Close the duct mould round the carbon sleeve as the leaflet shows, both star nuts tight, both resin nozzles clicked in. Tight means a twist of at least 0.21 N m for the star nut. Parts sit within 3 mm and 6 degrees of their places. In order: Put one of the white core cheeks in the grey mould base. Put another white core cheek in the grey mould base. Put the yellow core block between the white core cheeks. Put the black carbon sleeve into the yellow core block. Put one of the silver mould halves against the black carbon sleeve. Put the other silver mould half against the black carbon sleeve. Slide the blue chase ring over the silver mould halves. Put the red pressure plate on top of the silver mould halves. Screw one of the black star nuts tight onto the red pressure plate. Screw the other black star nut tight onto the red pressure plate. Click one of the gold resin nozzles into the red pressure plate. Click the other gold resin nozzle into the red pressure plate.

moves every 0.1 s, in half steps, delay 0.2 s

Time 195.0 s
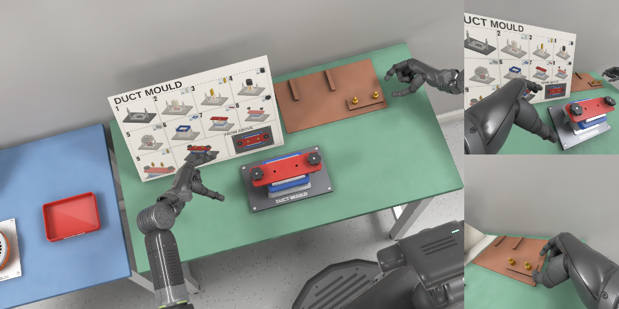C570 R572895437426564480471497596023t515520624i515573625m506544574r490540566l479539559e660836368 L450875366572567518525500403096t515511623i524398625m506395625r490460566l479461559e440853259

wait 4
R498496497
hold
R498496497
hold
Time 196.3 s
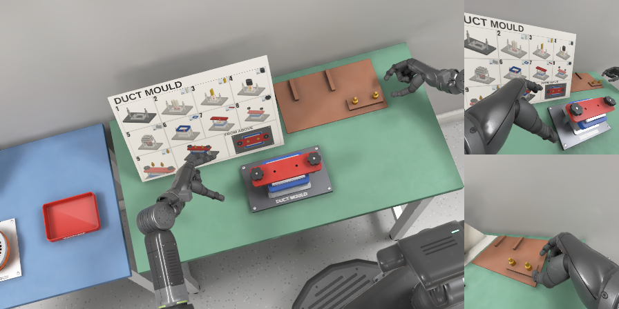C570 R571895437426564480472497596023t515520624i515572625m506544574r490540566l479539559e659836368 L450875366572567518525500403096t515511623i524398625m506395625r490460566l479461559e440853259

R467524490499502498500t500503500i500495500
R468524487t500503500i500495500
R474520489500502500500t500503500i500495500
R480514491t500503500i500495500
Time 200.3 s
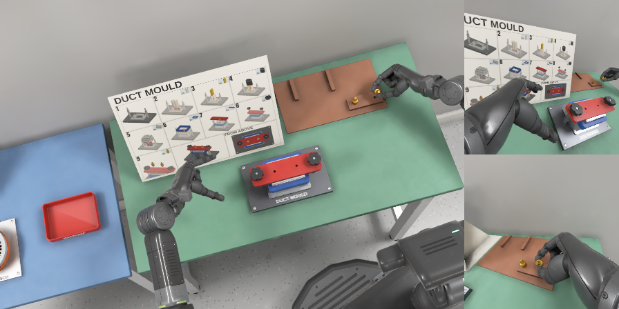C570 R560896433426564481473498596002t508533623i520555625m506545563r490543556l478542551e655852362 L450875366572567518525500403096t515511623i524398625m506395625r490460566l479461559e440852259

R403460417496502498500t503511497i502485494e475538495
R396456413496502498500t503513496i503484493
R392454410496504498500t503516496i502483493
R390452412497504499500t503518495i502482492
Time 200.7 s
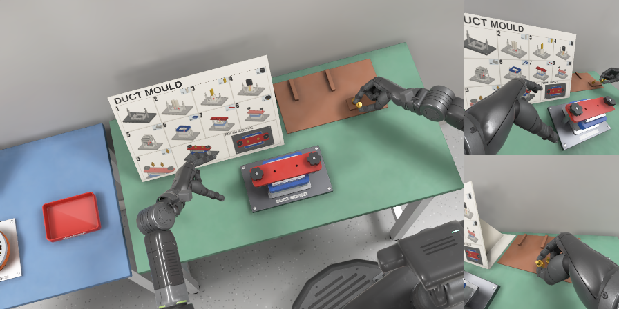C570 R545890419426565480474500597003t508532623i517555625m506545563r490543556l478542551e653854362 L450875366572567518524500403096t515511623i524398625m506395625r490460566l479461559e440852259

R392454410497504499500i501483493
R391456409496504498500i499486493
R391454409496504498500t512513496i496490495
R391454409496504498500t508505499i499497499
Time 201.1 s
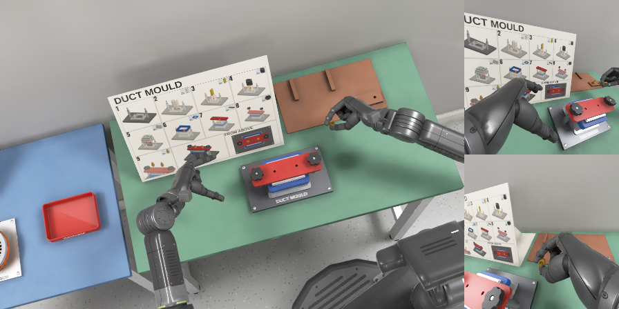C570 R523881402426565481477503597000t507543620i522542621m506545563r490543556l478542551e638870360 L450875366572567518524500403096t515511623i524398625m506395625r490460566l479461559e440853259

R392456408496502498500i500496499e367532498
R392458408496502498500t504491505i496511506m500498512r500497510l501497509e364520496
R408474421496502498500t505493505e384514487
R433504441496502498500e421514477
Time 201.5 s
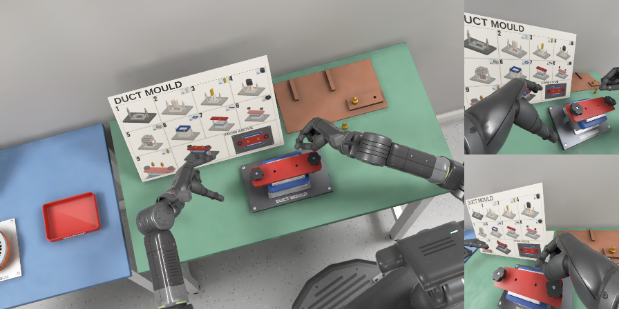C570 R502873384427565481480506598000t509547619i519541620m506545563r490543556l478542551e613880359 L450875366572567518524500403096t515511623i524398625m506395625r490460566l479461559e440853259

R464520466t507498503i499507503e463510479
Rt507496502e489506490
Rt507497501i500503501m500500498r500501499l500500499
R504498499t506497501m500500497r500500497l500500498
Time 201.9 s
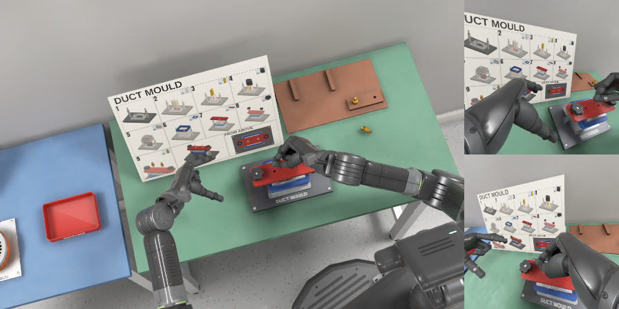C570 R489873374427566481481508598000t508546622i518545623m506543574r490540566l479539560e596882355 L450876366572567518524500403096t515511623i524398625m506395625r490460566l479461559e440853259

Ri500503501m500500497l501500497
R502496499i501504502m500500497r500500498 L502498499
R506478501503504501500t505492502i500510504m500500499l501500499
R515458505503508501500t505482503i500521505m500500502r500500502l500500501
